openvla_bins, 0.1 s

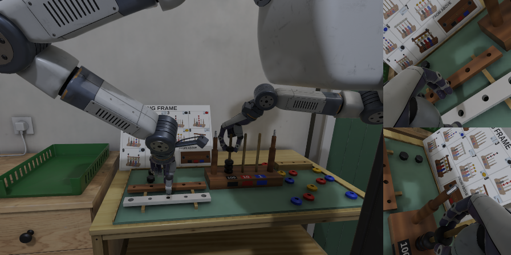R 144 74 772, -2 97 25, -79 -16 59, 27, tips 15 25 125, 24 66 126, 7 69 125, -10 43 56, -22 42 51. L -72 178 643, -2 97 25, 12 25 -96, 46, tips 15 -16 124, 24 -77 125, 7 -77 125, -10 -40 66, -22 -39 60. Base. Camera 411, 2 -97 -25

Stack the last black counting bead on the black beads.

128 128 128 128 128 128 88 128 126 128 128 130 128 128 130 128 128 128 128 128 128 128 128 128 128 128 128 128 122 128 128 128 128 128 128 128 128 128 128 128 128 128 128 128 128 128 128
